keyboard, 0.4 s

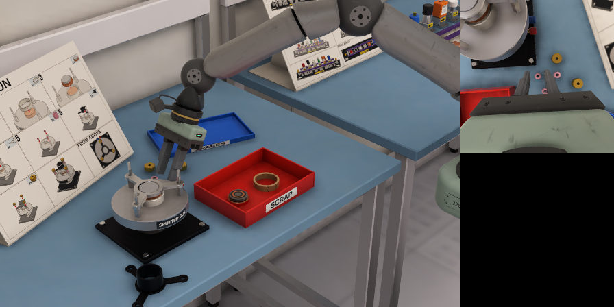R -155 899 1432, -33 89 -32, -70 0 72, 30. Base. Camera 1810, -1 51 86, 100 2 0

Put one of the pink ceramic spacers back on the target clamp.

> f9
